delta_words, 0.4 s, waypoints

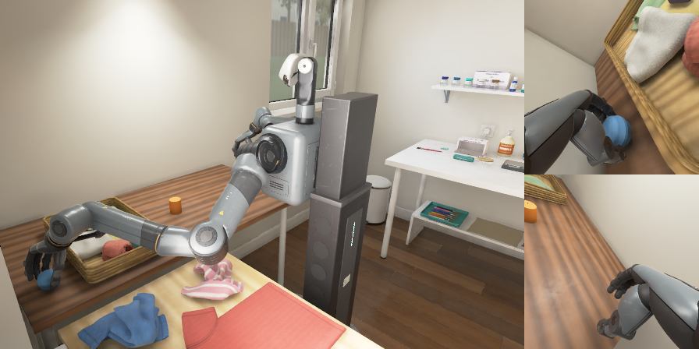R -79 492 1531, 6 100 -2, -96 7 28, 50, tips 17 14 124, 27 80 125, 6 80 125, -16 80 121. L -588 605 748, -18 95 -25, 83 1 -56, 48, tips 17 -13 123, 26 -79 125, 6 -76 124, -15 -71 121. Base. Camera 1378, 1 36 93, 100 -2 0

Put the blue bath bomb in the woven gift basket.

R up 1 open 1t500500500i500500500m500500500r500499500 L up 22 tipaway 0 close 15t501493499i499506499m500501499r500500500 B500500499
